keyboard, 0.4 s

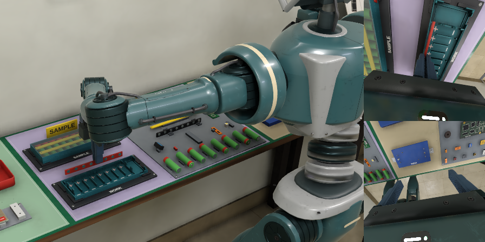R 434 693 1646, 0 100 0, 80 0 60, 110. L -185 882 1254, 0 100 0, 57 0 -82, 3. Base. Camera 934, 2 52 86, 100 -5 0

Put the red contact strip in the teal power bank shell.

L> a1 f2 s3 q2 x3
